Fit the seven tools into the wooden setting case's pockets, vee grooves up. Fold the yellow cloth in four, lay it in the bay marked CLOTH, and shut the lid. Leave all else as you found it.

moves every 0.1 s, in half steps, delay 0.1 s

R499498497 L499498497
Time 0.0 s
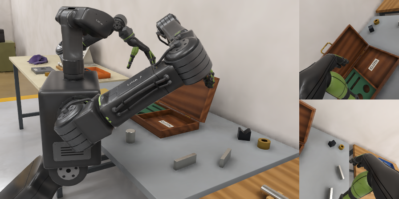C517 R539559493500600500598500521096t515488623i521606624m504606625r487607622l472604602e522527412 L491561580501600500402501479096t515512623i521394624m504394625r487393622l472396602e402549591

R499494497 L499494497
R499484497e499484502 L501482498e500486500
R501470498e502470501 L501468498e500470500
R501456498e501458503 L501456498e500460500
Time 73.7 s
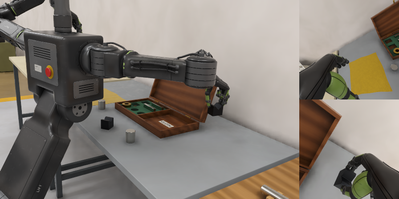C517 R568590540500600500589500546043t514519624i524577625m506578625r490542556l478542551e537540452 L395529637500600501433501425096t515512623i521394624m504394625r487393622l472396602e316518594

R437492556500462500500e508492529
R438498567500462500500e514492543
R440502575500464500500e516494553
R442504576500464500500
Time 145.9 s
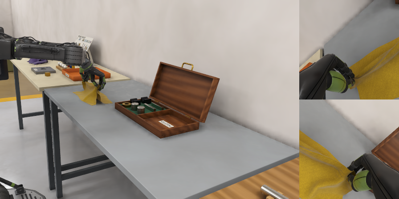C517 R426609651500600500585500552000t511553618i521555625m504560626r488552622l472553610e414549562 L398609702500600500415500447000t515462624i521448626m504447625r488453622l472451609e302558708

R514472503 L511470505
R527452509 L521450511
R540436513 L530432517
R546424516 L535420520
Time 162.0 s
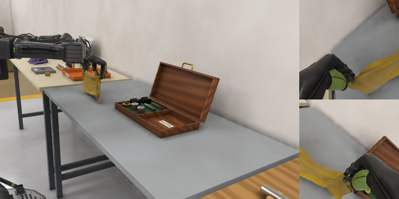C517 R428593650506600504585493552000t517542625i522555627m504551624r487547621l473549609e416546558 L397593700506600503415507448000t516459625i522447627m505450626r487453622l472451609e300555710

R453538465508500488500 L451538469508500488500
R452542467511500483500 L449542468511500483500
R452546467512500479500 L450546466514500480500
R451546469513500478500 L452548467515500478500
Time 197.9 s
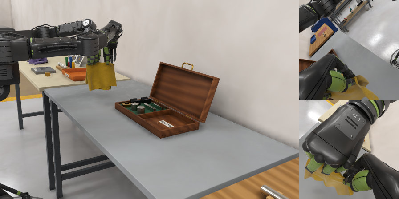C517 R443569647500600500464500593000t516538625i522552626m503552626r487547622l472549609e436536554 L420570638500600499464501593000t515463625i522449626m507448626r487452622l472451610e344538676

B513439516
B513437517
B514436517
L499498497 B514435518
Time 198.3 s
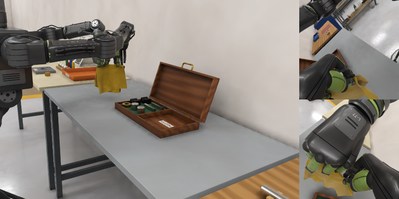C517 R459569635500600500459500591000t516538625i522552626m503552626r487547622l472549609e456536542 L437570625500600499459501591000t515463625i522449626m507448626r487452622l472451610e358538659

B514434518
B514434518
B514435517
B514436517
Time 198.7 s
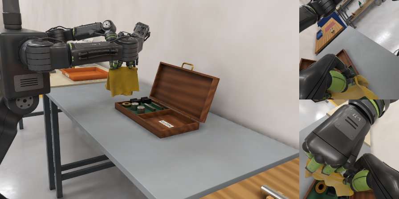C517 R477569623500600500454500589000t516538625i522552626m503552626r487547622l472549609e479536530 L455570612500600499454501589000t515463625i522449626m507448626r487452622l472451610e375538642

B513438517
B513441516
B512444515
B511448514
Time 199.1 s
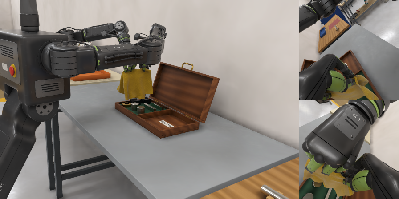C517 R495569612500600500450500586000t516538625i522552626m503552626r487547622l472549609e502536520 L474570601500600499450500587000t515463625i522449626m507448626r487452622l472451610e392538627

B510452513
B509456512
B508461511
B507467509
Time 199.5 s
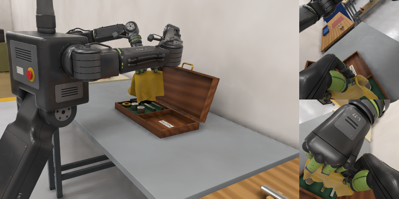C517 R509569605500600500446500584000t516538625i522552626m503552626r487547622l472549609e520536513 L489570592500600499446500584000t515463625i522449626m507448626r487452622l472451610e406538615

B505473507
R494498499500500500500 B504479506
B503485504
B502491502
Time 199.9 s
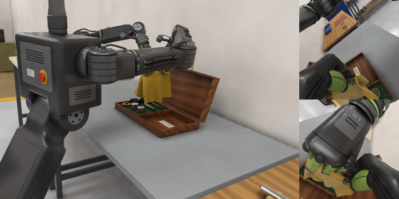C517 R517569601500600500444500583000t516538625i522552626m503552626r487547622l472549609e530536509 L498570588500600499444500583000t515463625i522449626m507448626r487452622l472451610e414538609

hold
hold
hold
hold
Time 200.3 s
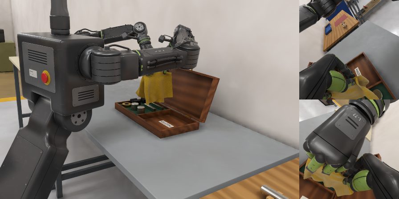C517 R519569600500600500444500583000t516538625i522552626m503552626r487547622l472549609e532536508 L499570587500600499444501583000t515463625i522449626m507448626r487452622l472451610e415538608

hold
R501498498
hold
hold
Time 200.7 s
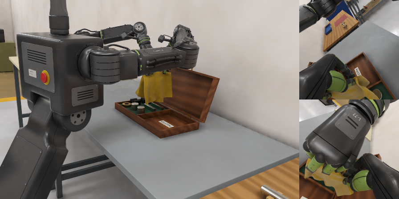C517 R519569600500600500444500583000t516538625i522552626m503552626r487547622l472549609e532536509 L499570587500600499444501583000t515463625i522449626m507448626r487452622l472451610e415538608

hold
hold
hold
hold
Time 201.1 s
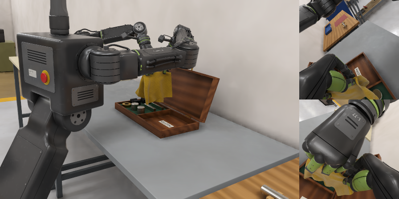C517 R519569600500600500444500583000t516538625i522552626m503552626r487547622l472549609e532536509 L499570587500600499444501583000t515463625i522449626m507448626r487452622l472451610e415538608

hold
hold
hold
hold
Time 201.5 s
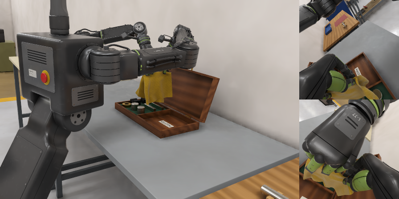C517 R519569600500600500444500583000t516538625i522552626m503552626r487547622l472549609e532536509 L499570587500600499444501583000t515463625i522449626m507448626r487452622l472451610e415538608

hold
hold
hold
hold
